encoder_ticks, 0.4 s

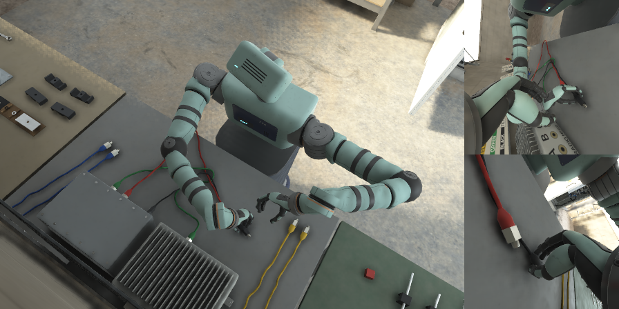R joints 98 11 -59 62 -100 103 49, 458 161 15, 9 28 -96, -96 30 0, 20, tips 13 22 104, 20 53 106, 5 55 105. L joints 97 103 -59 124 156 -69 -53, 441 218 176, 42 -11 -90, 25 97 0, 34, tips 13 -16 105, 20 -62 106, 5 -63 106. Torso joints 138. Base. Camera 877 270 1141, -49 -22 -85, -54 84 9
3159,2168,1372,2756,907,3223,2604,20,13,22,104,20,53,106,5,55,105,3150,3224,1373,3454,3819,1263,1446,34,13,-16,105,20,-62,106,5,-63,106,138,0,0,2048

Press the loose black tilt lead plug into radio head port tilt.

3158,2167,1371,2753,907,3222,2602,0,13,25,104,20,46,105,5,47,105,3149,3222,1373,3452,3819,1263,1445,34,13,-16,105,21,-63,105,5,-63,106,138,0,0,2048
